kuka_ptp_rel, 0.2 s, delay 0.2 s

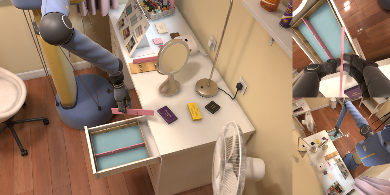R joints 46 90 -106 114 -26 -36 32, 331 -690 215, 15 -23 -96, 39 91 -16, 0, tips 0 -10 175, 15 11 178, -15 12 178. Torso joints 933. Base. Camera 291 -1694 1558, 10 62 -77, 99 -14 2

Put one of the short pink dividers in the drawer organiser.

PTP_REL {A1 -0.85, A2 -1.12, A3 0.30, A4 -5.12, A5 -0.58, A6 6.74, A7 10.36}
